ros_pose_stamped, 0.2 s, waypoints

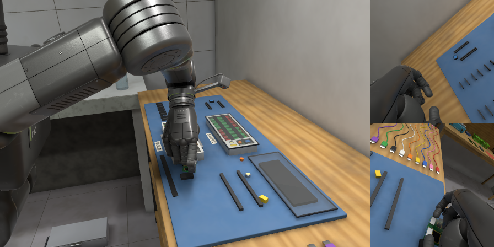R 446 -128 50, 6 -9 -99, -30 -95 7, 19, tips 17 23 107, 17 69 108, 7 44 64, -10 41 58, -22 41 52. L 459 458 163, -1 0 -100, -100 4 1, 8, tips 17 -30 106, 18 -64 108, 7 -43 74, -9 -40 66, -22 -39 59. Base. Camera 330 -665 407, 17 90 -41, 98 -21 -5
right_pose: {position: {x: 0.4460, y: -0.1278, z: 0.0499}, orientation: {x: 0.987, y: -0.149, z: 0.036, w: 0.040}}
right_gripper: {position: 0.0188}
right_thumb: {thumb_x: 0.0168, thumb_y: 0.0229, thumb_z: 0.1067}
right_index: {index_x: 0.0173, index_y: 0.0692, index_z: 0.1084}
right_middle: {middle_x: 0.0066, middle_y: 0.0443, middle_z: 0.0642}
right_ring: {ring_x: -0.0104, ring_y: 0.0415, ring_z: 0.0578}
right_little: {little_x: -0.0216, little_y: 0.0412, little_z: 0.0521}
left_pose: {position: {x: 0.4587, y: 0.4576, z: 0.1634}, orientation: {x: 0.694, y: -0.720, z: -0.002, w: 0.002}}
left_gripper: {position: 0.0080}
left_thumb: {thumb_x: 0.0175, thumb_y: -0.0304, thumb_z: 0.1063}
left_index: {index_x: 0.0177, index_y: -0.0636, index_z: 0.1077}
left_middle: {middle_x: 0.0067, middle_y: -0.0433, middle_z: 0.0740}
left_ring: {ring_x: -0.0095, ring_y: -0.0402, ring_z: 0.0660}
left_little: {little_x: -0.0217, little_y: -0.0390, little_z: 0.0592}
base: {forward: 0.0000, left: 0.0000, turn_left: 0.000}

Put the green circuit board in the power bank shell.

right_pose: {position: {x: 0.4476, y: -0.1148, z: 0.0499}, orientation: {x: 0.971, y: -0.235, z: 0.035, w: 0.041}}
right_gripper: {position: 0.0038}
right_thumb: {thumb_x: 0.0166, thumb_y: 0.0256, thumb_z: 0.1052}
right_index: {index_x: 0.0176, index_y: 0.0641, index_z: 0.1065}
right_middle: {middle_x: 0.0066, middle_y: 0.0444, middle_z: 0.0642}
right_ring: {ring_x: -0.0105, ring_y: 0.0417, ring_z: 0.0576}
right_little: {little_x: -0.0211, little_y: 0.0408, little_z: 0.0521}
left_pose: {position: {x: 0.4587, y: 0.4575, z: 0.1637}, orientation: {x: 0.693, y: -0.721, z: -0.002, w: 0.001}}
left_gripper: {position: 0.0079}
left_thumb: {thumb_x: 0.0175, thumb_y: -0.0302, thumb_z: 0.1064}
left_index: {index_x: 0.0179, index_y: -0.0626, index_z: 0.1075}
left_middle: {middle_x: 0.0067, middle_y: -0.0435, middle_z: 0.0734}
left_ring: {ring_x: -0.0095, ring_y: -0.0402, ring_z: 0.0662}
left_little: {little_x: -0.0215, little_y: -0.0393, little_z: 0.0585}
